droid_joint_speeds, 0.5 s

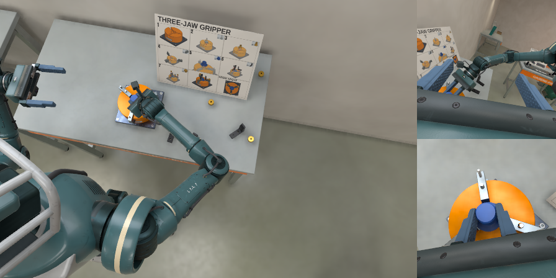R joints 52 30 -72 96 -121 43 -2, 505 21 91, 34 65 -68, 88 -47 0, 33. L joints 19 25 14 121 -72 85 -30, 391 160 362, 18 -98 -7, -98 -18 11, 110. Torso joints 492. Base. Camera 150 -385 1079, 25 7 -97, 23 -97 -1

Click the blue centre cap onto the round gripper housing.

[0.01, 0.04, 0.02, 0.07, 0.00, 0.04, 0.03, 1.00, -0.01, 0.00, 0.00, 0.02, 0.00, 0.00, 0.01, 0.00, 0.001, 0.000, 0.000, 0.000]
